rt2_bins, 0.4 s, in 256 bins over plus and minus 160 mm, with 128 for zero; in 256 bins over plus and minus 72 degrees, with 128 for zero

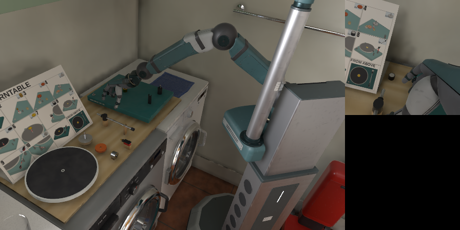R 351 671 977, -23 38 -90, 83 56 3, 50, tips 15 2 124, 15 91 126, 6 43 74. Base. Camera -662 705 1678, 75 -26 -60, -26 -96 9

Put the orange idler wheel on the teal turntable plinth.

0 40 140 110 138 137 132 123 128 128 128 128 128 128 128 128 128 128 128 128
